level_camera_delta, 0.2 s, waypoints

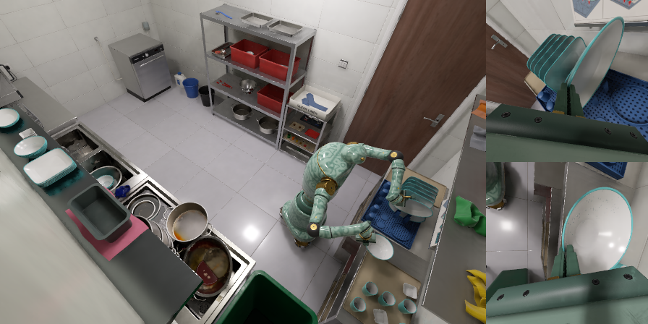R 813 1513 585, 39 92 -7, 88 -40 -27, 2. L 1163 1434 880, 80 53 30, -9 60 -80, 3. Base. Camera 2499, 1 76 65, 100 -1 0

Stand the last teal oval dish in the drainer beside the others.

R500499500500500500498 L513512496507499508497 B500500500
